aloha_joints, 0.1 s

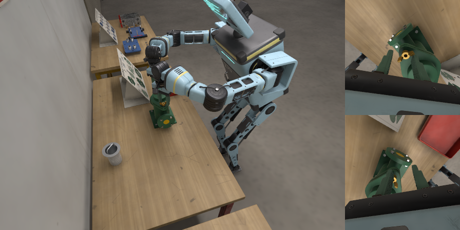R joints 114 25 -81 81 -92 99 105, 565 -129 985, -1 -1 -100, -75 -66 1, 44. L joints 114 17 -80 76 -93 99 98, 569 74 985, -1 0 -100, 64 -77 -1, 44. Torso joints 420. Base. Camera 729 922 1703, -17 -70 -69, -96 28 -5
[1.982, 0.291, -1.399, 1.320, -1.631, 1.728, 1.715, 0.40, 1.987, 0.428, -1.412, 1.420, -1.614, 1.726, 1.841, 0.40, 0.420, 0.000, 0.000, 0.000]

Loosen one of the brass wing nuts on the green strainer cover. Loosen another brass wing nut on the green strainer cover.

[1.981, 0.339, -1.396, 1.337, -1.635, 1.727, 1.686, 0.40, 1.992, 0.371, -1.416, 1.375, -1.625, 1.722, 1.855, 0.40, 0.420, 0.000, 0.000, 0.000]
